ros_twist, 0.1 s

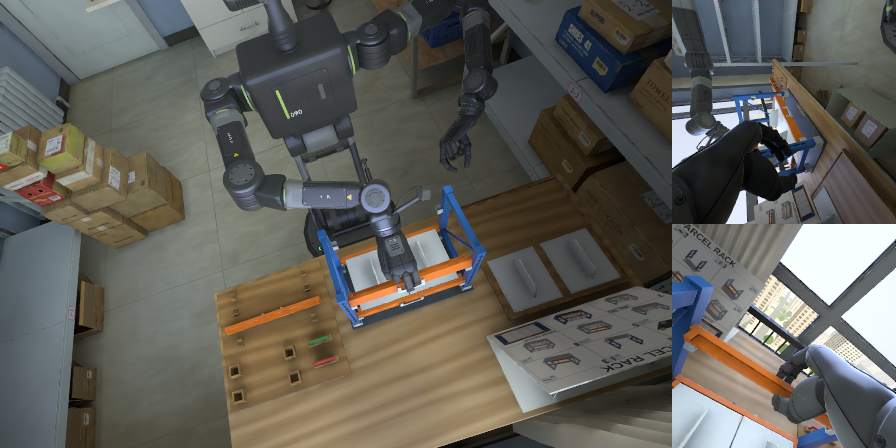R 620 96 228, 26 1 -97, 97 -1 26, 18, tips 15 31 124, 24 63 125, 6 64 125, -10 43 56, -22 42 51. L 338 359 172, 77 0 -64, 0 100 0, 24, tips 15 -27 125, 23 -66 126, 6 -66 126, -10 -40 66, -22 -39 59. Base. Camera 869 12 1069, -47 -4 -88, 27 94 -19

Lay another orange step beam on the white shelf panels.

right_twist: {linear: {x: 0.000, y: 0.000, z: 0.000}, angular: {x: -0.03, y: 0.35, z: 0.00}}
right_gripper: {position: 0.003}
right_thumb: {thumb_x: 0.000, thumb_y: 0.000, thumb_z: 0.000}
right_index: {index_x: 0.000, index_y: 0.000, index_z: 0.000}
right_middle: {middle_x: 0.000, middle_y: 0.000, middle_z: 0.000}
right_ring: {ring_x: 0.000, ring_y: 0.000, ring_z: 0.000}
right_little: {little_x: 0.000, little_y: 0.000, little_z: 0.000}
left_twist: {linear: {x: 0.000, y: 0.000, z: 0.000}, angular: {x: 0.00, y: 0.00, z: 0.00}}
left_gripper: {position: 0.024}
left_thumb: {thumb_x: 0.000, thumb_y: 0.000, thumb_z: 0.000}
left_index: {index_x: 0.000, index_y: 0.000, index_z: 0.000}
left_middle: {middle_x: 0.000, middle_y: 0.000, middle_z: 0.000}
left_ring: {ring_x: 0.000, ring_y: 0.000, ring_z: 0.000}
left_little: {little_x: 0.000, little_y: 0.000, little_z: 0.000}
cmd_vel: {linear: {x: 0.000, y: 0.000}, angular: {z: 0.00}}
